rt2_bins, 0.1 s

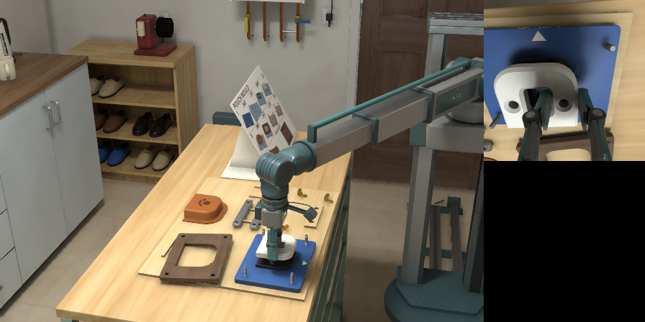R 796 -500 73, 0 0 -100, 100 -3 0, 33. Base. Camera 2163 -218 996, -87 -23 -43, -25 97 -2

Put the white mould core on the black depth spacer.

0 128 128 127 129 129 128 255 128 128 128
